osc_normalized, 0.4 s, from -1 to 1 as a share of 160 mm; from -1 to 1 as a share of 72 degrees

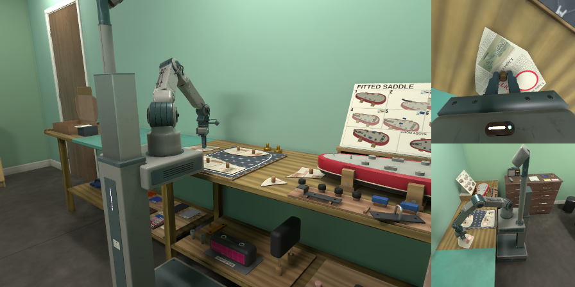R 563 246 21, 0 0 -100, -85 -53 0, 19. Base. Camera -701 -966 421, 73 65 -22, 66 -75 -3

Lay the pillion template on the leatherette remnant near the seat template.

[0.001, 0.001, 0.080, 0.000, 0.001, 0.007, 1.00, 0.000, 0.000, 0.000]
